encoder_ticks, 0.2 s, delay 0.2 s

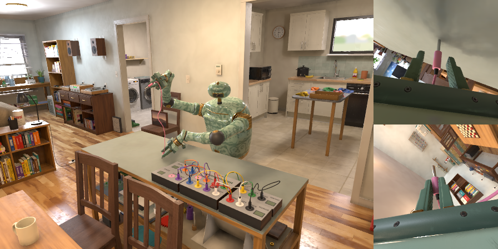R joints 121 19 -46 81 76 -85 1, 673 -65 545, 89 43 -16, -38 48 -80, 12. L joints 100 17 -98 101 53 -62 105, 609 -68 46, 62 -46 -64, 37 89 -28, 42. Torso joints 185. Base. Camera 1395 1454 758, -53 -80 -28, -83 55 -3
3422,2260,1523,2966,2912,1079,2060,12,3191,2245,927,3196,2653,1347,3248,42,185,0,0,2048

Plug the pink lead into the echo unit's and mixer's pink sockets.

3422,2260,1523,2966,2912,1079,2060,0,3185,2259,935,3204,2641,1361,3250,0,185,0,0,2048
